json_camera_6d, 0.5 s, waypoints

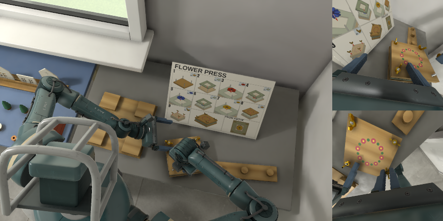R 64 218 1294, 0 44 90, 68 66 -32, 12. L 17 102 1389, 88 16 45, 7 88 -46, 110. Base. Camera 1358, 0 -43 -90
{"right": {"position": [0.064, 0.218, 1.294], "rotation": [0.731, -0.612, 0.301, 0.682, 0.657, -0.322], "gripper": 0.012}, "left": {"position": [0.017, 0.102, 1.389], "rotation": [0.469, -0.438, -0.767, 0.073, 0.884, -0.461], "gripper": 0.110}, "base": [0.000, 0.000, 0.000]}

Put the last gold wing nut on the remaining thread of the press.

{"right": {"position": [0.039, 0.232, 1.297], "rotation": [-0.172, -0.887, 0.429, 0.985, -0.153, 0.077], "gripper": 0.009}, "left": {"position": [0.015, 0.104, 1.400], "rotation": [0.493, -0.410, -0.767, 0.078, 0.899, -0.431], "gripper": 0.109}, "base": [0.000, 0.000, 0.000]}
